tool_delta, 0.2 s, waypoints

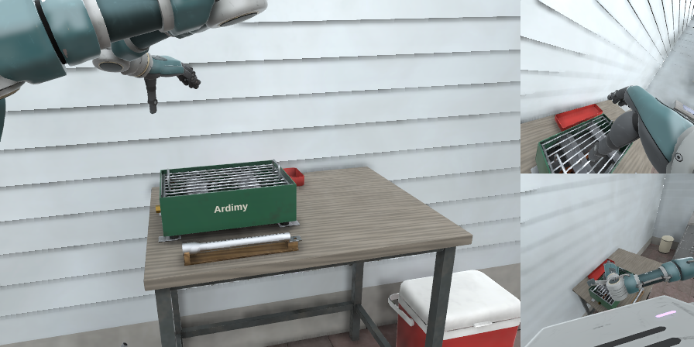R -222 138 1018, 7 85 52, 63 -45 64, 96, tips 15 -12 123, 21 106 124, 4 106 125, -13 107 122, -28 104 102. Base. Camera 1284, -1 32 95, 100 3 0

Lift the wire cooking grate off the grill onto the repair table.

R500500500 B511460535
